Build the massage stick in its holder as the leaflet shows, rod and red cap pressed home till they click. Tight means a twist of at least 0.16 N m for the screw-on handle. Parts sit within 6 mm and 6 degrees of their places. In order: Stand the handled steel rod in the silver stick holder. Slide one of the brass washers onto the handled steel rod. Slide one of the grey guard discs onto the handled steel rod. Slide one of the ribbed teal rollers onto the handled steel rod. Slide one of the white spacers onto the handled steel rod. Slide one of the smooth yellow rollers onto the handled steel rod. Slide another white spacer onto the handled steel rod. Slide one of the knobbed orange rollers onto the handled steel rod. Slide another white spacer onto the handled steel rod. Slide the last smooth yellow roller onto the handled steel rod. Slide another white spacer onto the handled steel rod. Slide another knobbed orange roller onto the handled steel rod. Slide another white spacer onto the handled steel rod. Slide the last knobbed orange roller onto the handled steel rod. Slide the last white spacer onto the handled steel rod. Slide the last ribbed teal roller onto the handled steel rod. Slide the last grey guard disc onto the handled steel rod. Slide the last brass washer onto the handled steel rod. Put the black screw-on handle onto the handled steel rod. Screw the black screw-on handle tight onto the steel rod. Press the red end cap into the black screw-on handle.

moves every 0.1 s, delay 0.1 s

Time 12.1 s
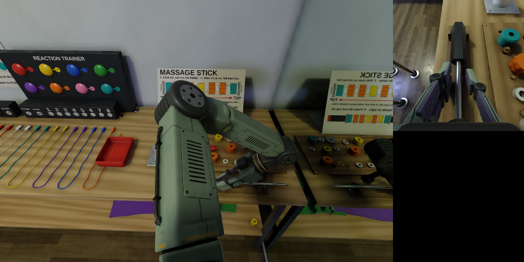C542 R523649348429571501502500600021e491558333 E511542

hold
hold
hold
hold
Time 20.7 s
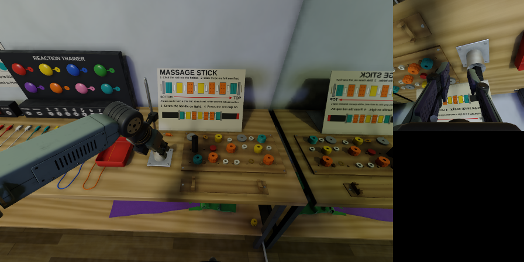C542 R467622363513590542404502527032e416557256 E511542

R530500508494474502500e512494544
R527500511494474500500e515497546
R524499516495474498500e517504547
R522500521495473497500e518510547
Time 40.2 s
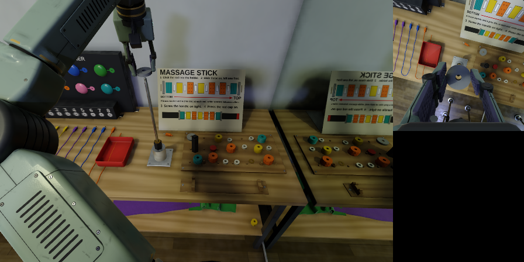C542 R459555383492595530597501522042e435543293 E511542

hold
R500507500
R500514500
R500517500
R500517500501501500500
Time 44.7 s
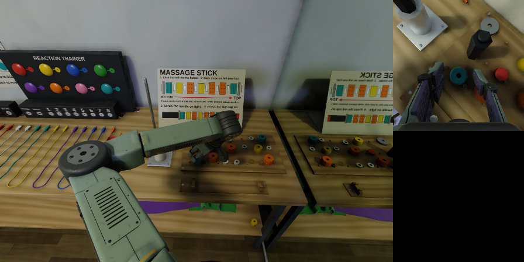C542 R501640375466587536572500569052e441582312 E511542

R500514500
R499517500
R499515500
R499512500
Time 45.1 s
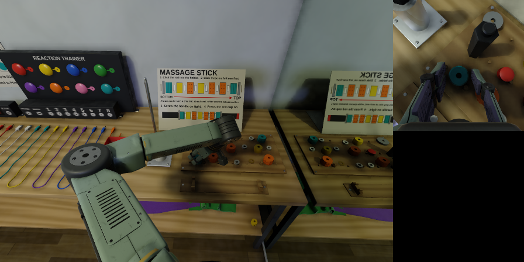C542 R500645375466587536572500569046e441584312 E511542

R500508500
R501504500
hold
hold
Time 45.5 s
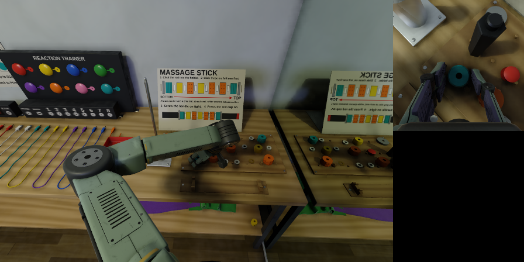C542 R500648375466587536572500569046e442586312 E511542

hold
R500500500500500500484
hold
hold
hold
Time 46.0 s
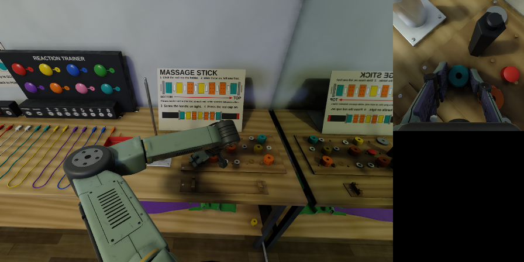C542 R500648375466587536572500569037e442586312 E511542

hold
hold
R499490500
R498472500e497490498
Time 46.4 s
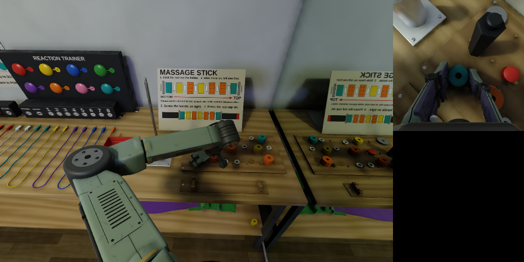C542 R500648375466587536572500569036e442586312 E511542

R494454501499502500500
R488443502499506500500
R483439503500509500500
R480437504500510500500e484470480
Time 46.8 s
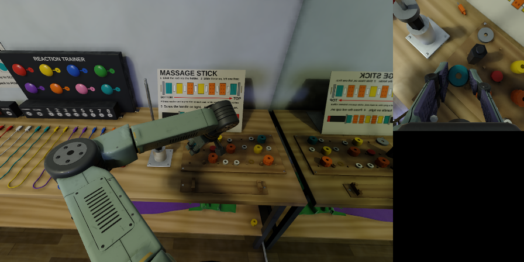C542 R497628376468587537576500565036e439578309 E511542

R479437504500510500500e486475480
R478438504500511500500e488476480
R478437505500511500500
R478437504500511500500e493463477
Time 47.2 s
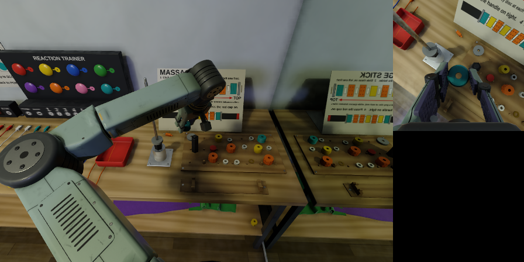C542 R488600377475587542586500551036e432566300 E511542

R479439504500510501500e496462478
R479438504501510500500
R479439504500511500500
R477441504500512500500
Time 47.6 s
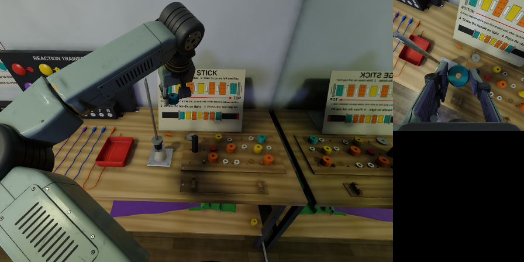C542 R478573379482587545593500537036e430552291 E511542

R475450505500510500500
R470462506501507500500
R468478506501504501500
R470489505501503501500
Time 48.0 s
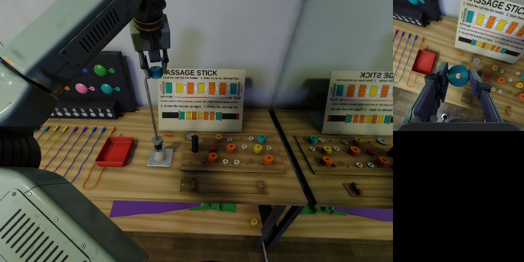C542 R467554381489587547597499524036e430546288 E511542

R478496503
R490500502
R498500501500500500500
hold
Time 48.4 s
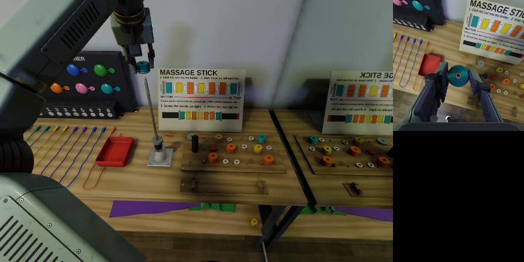C542 R459552382489587548597500522036e429546285 E511542

hold
R500508500
R500516501
R499519501
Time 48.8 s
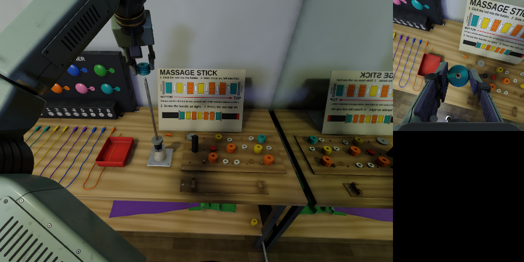C542 R460554382489587548597500522036e428547285 E511542

R499518500
R500520499
R501525500
R501532500
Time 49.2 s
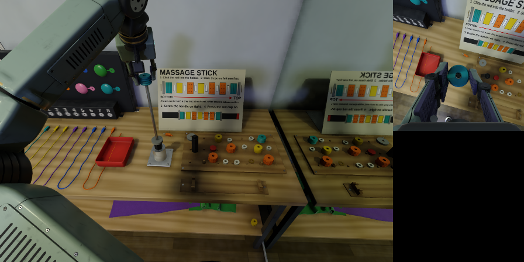C542 R459563382489587548597500522036e426551284 E511542

R500536500e492522497
R500537500e493523498
R500537500e493521496
R500540500e494522497
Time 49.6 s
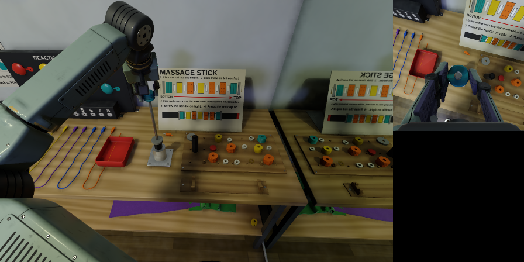C542 R459578382489587548597500522036e423560282 E511542

R500542500
R500543500
R500544499
R500543500
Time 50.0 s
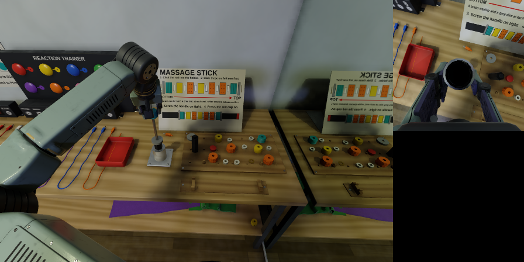C542 R459596382489587548597500522036e420570280 E511542

R500544500
R500542500
R500539499
R500531499e500520498
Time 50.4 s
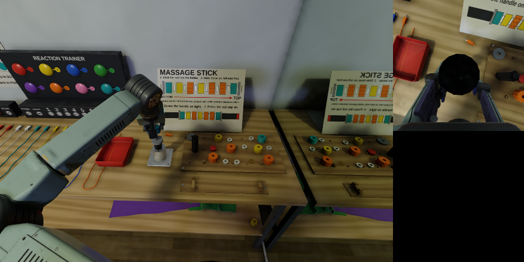C542 R459615382489587548598500522036e419579278 E511542

R500521500
R500511500
hold
hold
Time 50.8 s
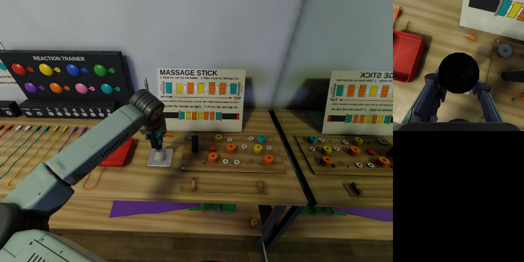C542 R459623382489587548597500522036e419585277 E511542

hold
R500499500500500500510
R500499500500500500507
hold
hold
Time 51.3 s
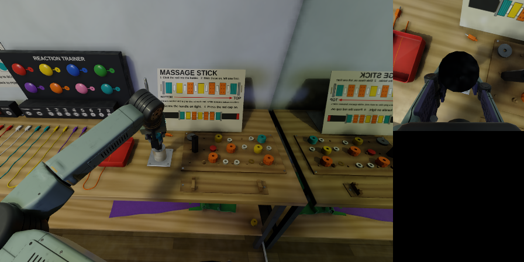C542 R459623382489587548597500522040e419585277 E511542

R501500497
R504497482
R509495466
R519495462499501500500
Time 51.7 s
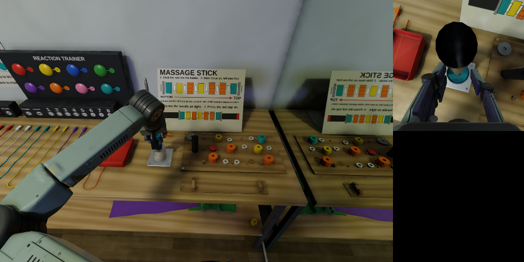C542 R460622379489587548597500522044e418585275 E511542

R531498468498503500500
R546503487496504500500e507498522
R556508506495506500500e516498545
R562511518494507500500e525497558
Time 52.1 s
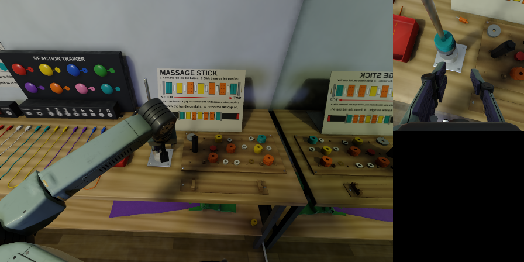C542 R473621367491588547598500519044e417584274 E511542

R563512522494508501500e531497560
R562511523495508501500e537497558
R562512523495508500500e540500553
R562511524495508500500
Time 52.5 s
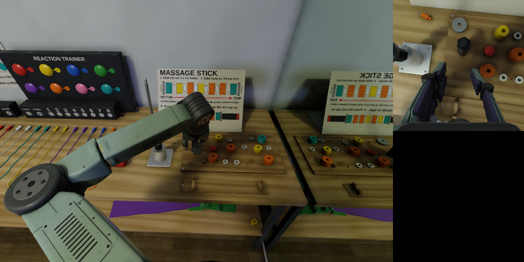C542 R499626376494592540600503508044e430583299 E511542

R562511524496508500500
R562510524496507500500
R561511523496507500500
R560514523495509501500e556505533
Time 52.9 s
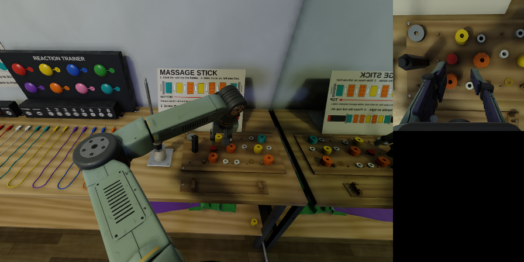C542 R525631386498594533600503497044e450581319 E511542

R556516522495509501500e555507527
R546520517497506500500e546510519
R533523513
R517517507501501499500
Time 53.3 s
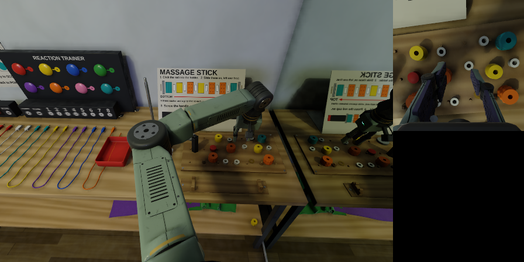C542 R549637395500597526599504486044e473583331 E511542

hold
hold
hold
R499500501500500500486
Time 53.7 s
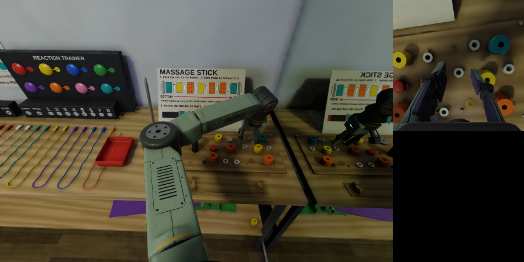C542 R553641397501597526599504485044e477585332 E511542

hold
R500500500
hold
hold
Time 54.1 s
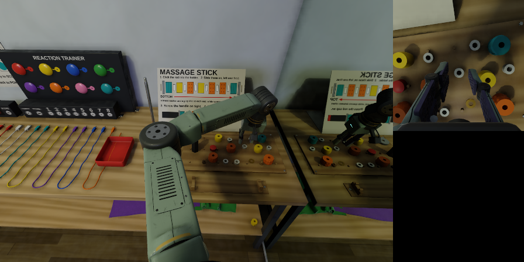C542 R553641397500597526599504485032e477585332 E511542

hold
R500501500
R500507501
R500514501
R500516500
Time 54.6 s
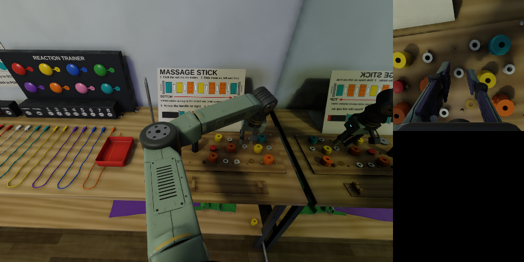C542 R553642397501597526599504485030e477586332 E511542

R500515500
R500512500
R500509500
hold
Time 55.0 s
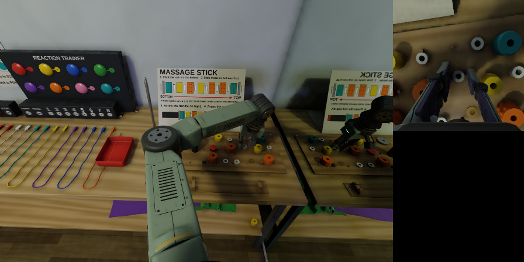C542 R553649397500597526599504485030e477589332 E511542

hold
R500502500500501500484
hold
hold
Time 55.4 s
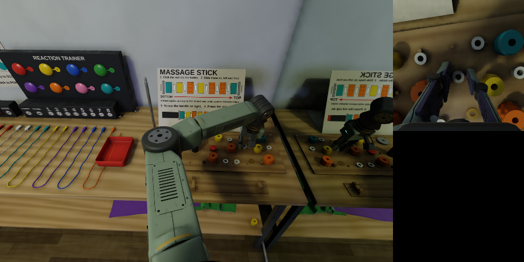C542 R553649397500596526599504484028e477589332 E511542

hold
hold
hold
R499492499
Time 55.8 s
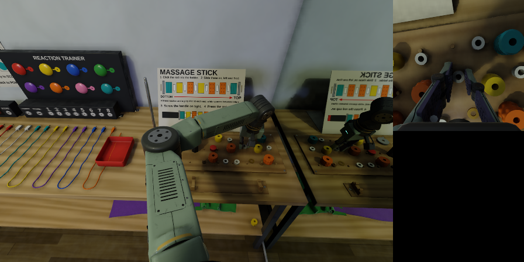C542 R553649397500596526599504484021e477589332 E511542

R497475499500499499504
R488457499500498500500
R475449497500497500500e481478494
R464450495500496500500
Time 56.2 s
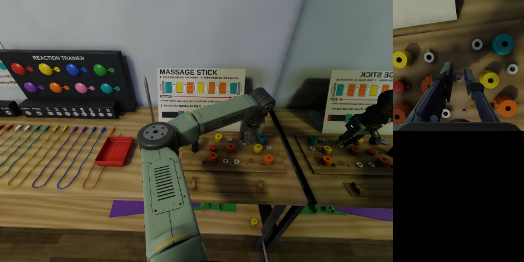C542 R551639397500596527599504486021e474584332 E511542

R457452495500494500500
R455453494500494500500
R454453494500494500500
R453452494500494500500
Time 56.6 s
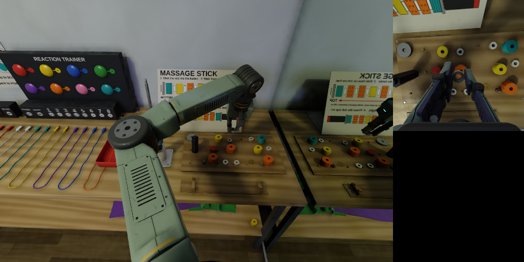C542 R534620394499596528600503493021e461576326 E511542

R453452494500494500500e474481481
R453452494500494500500
R453452494500494500500e479471478
R452450494501494500500e480462474
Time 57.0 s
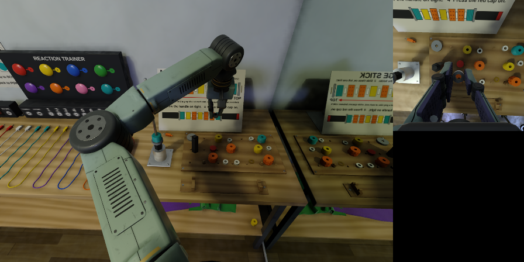C542 R514599391497596528600502502021e450566318 E511542

R453451494501494500500e483467475
R453452494501494500500
R453453494500494500500
R453453494500494500500
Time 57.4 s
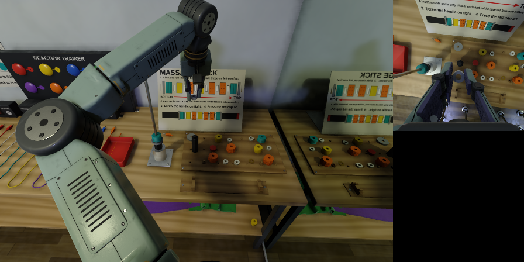C542 R494577388495595529599502510021e442553307 E511542

R454454494501493501500
R456462494501494501500
R456471494501496500500
R460482495500498500500
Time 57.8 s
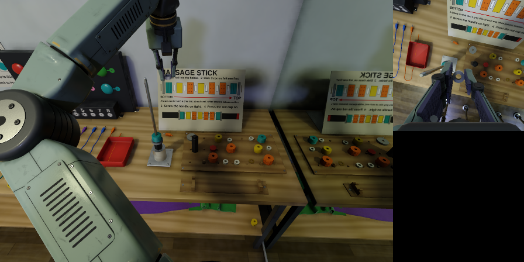C542 R474558386493595530598502519021e439544299 E511542

R467490496500498501500
R478496498
R489499499
hold
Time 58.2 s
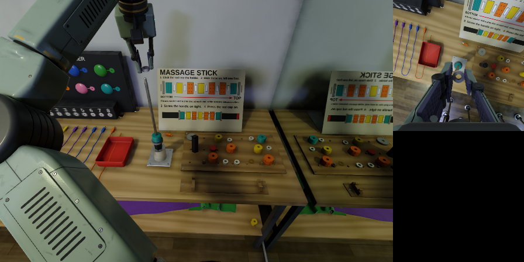C542 R460553384492595530598502522021e436542294 E511542

hold
hold
R501509500
R501517499
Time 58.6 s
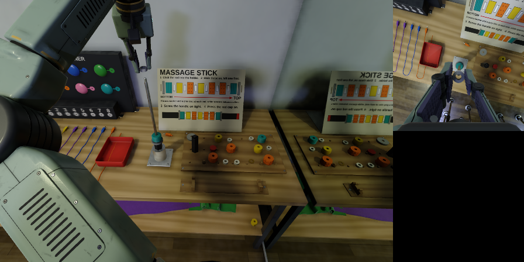C542 R459553383491595530598502522021e436542294 E511542

R500520499
R500519500
R500522500503500500500
R500526500506500501500
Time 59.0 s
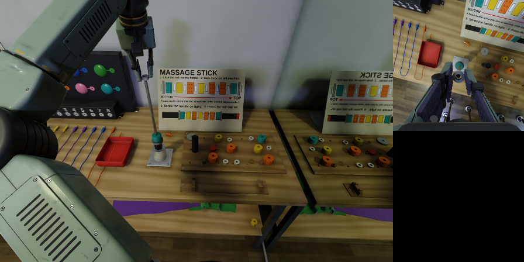C542 R459560383491595530598502522021e433546293 E511542

R500532499509500501500e481526485
R500537499511500501500e479532482
R501540499510501501500e481531481
R501541499508501501500e486529486
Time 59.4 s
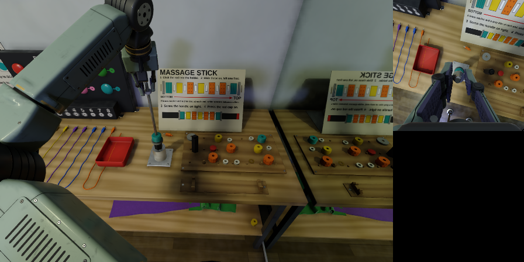C542 R459573383489591541597502523021e426557287 E511542

R500543499e490527490
R500545500501500500500e493526494
R500545500
R500546500
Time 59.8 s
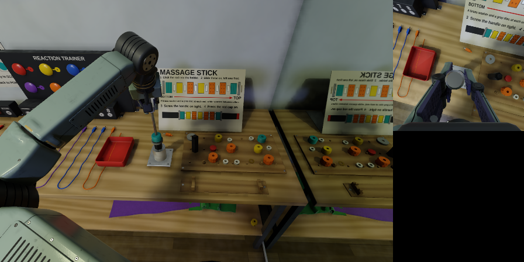C542 R459592383488587547598501522021e421568282 E511542

R500544500
R500542500
R500533500
R500522500
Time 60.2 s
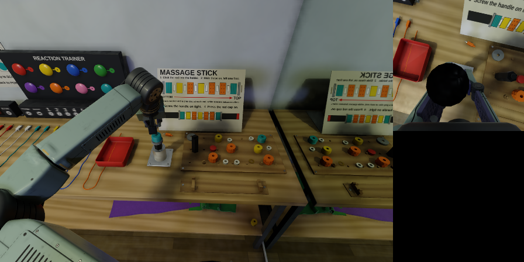C542 R459611383488587547598501522020e419578279 E511542

R500511500
hold
hold
R500500500500500500523
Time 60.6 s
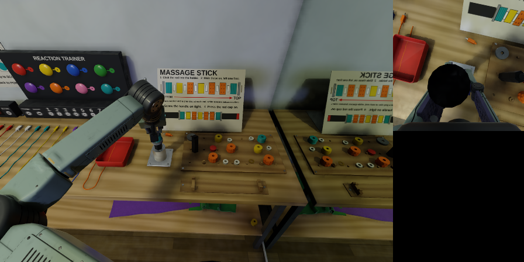C542 R459617383488587547598501522020e419581279 E511542

hold
hold
hold
hold
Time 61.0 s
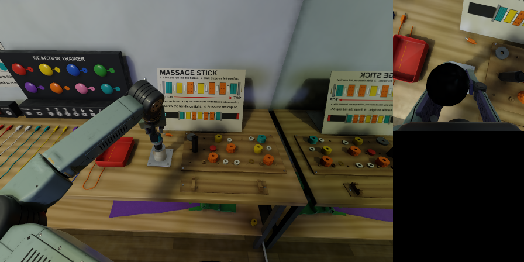C542 R459617383488587548598501522030e419581279 E511542

hold
hold
hold
R502498490e499503496
R506495473
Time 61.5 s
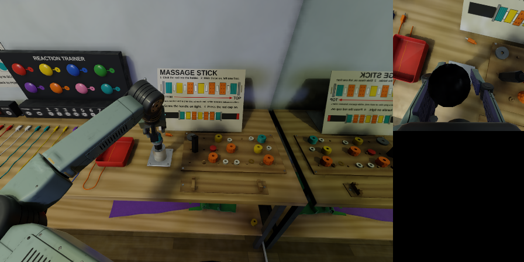C542 R459617383488587547598501522043e419581279 E511542

R514495462
R523499462
R536506474
R548514493e510503528
